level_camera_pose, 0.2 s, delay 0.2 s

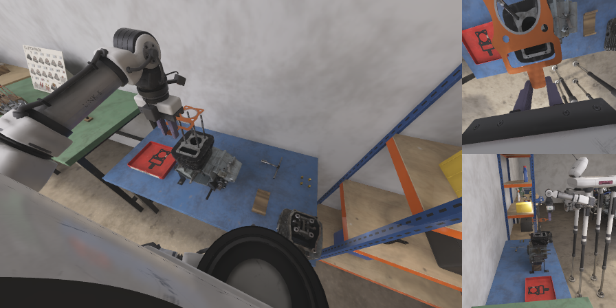R -191 327 363, -1 100 0, 93 1 -36, 27. Base. Head 21 50. Camera 792, 0 77 64, 100 0 0
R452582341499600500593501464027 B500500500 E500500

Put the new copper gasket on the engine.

R452586340499600500593501464000 E501500
